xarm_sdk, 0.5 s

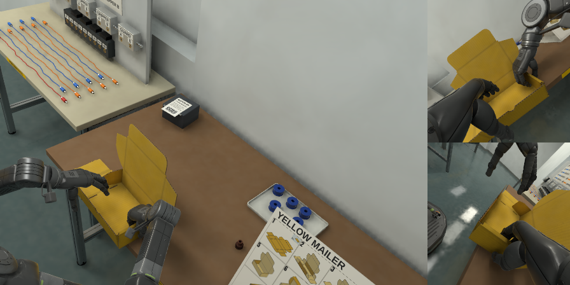R 468 -90 27, 1 4 -100, 5 100 4, 13, tips 15 34 124, 21 62 125, 4 62 125, -12 62 122, -27 62 109. L 387 45 120, 23 -13 -96, -95 17 -25, 91, tips 15 6 124, 21 -99 126, 4 -100 126, -12 -100 122, -26 -95 107. Base. Camera -30 -772 1171, 57 49 -66, 72 -68 12
right.set_servo_cartesian([468.4, -89.9, 26.9, 178.0, 0.3, 177.4])
right.set_gripper_position(115)
right.move_thumb(14.7, 34.2, 123.7)
right.move_index(20.9, 61.9, 125.0)
right.move_middle(4.3, 62.3, 124.9)
right.move_ring(-12.1, 62.0, 121.8)
right.move_little(-27.5, 62.2, 109.4)
left.set_servo_cartesian([386.5, 45.4, 119.7, -165.4, -4.9, -101.4])
left.set_gripper_position(802)
left.move_thumb(15.0, 6.4, 124.4)
left.move_index(20.8, -98.7, 125.7)
left.move_middle(3.8, -99.7, 125.8)
left.move_ring(-12.5, -100.2, 122.1)
left.move_little(-26.4, -95.2, 106.8)
base.move(0.0, 0.0, 0.0)

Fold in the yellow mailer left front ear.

right.set_servo_cartesian([472.1, -76.9, 26.5, 179.8, -0.1, 176.3])
right.set_gripper_position(565)
right.move_thumb(14.7, 6.9, 123.9)
right.move_index(21.0, 87.3, 125.1)
right.move_middle(4.3, 87.4, 125.0)
right.move_ring(-12.1, 86.5, 121.8)
right.move_little(-26.7, 87.2, 109.7)
left.set_servo_cartesian([410.2, 178.5, 115.2, -176.8, -4.0, -87.1])
left.set_gripper_position(850)
left.move_thumb(15.1, 12.0, 123.5)
left.move_index(20.8, -105.7, 124.7)
left.move_middle(3.9, -106.3, 125.5)
left.move_ring(-12.5, -107.2, 121.1)
left.move_little(-28.4, -104.3, 102.3)
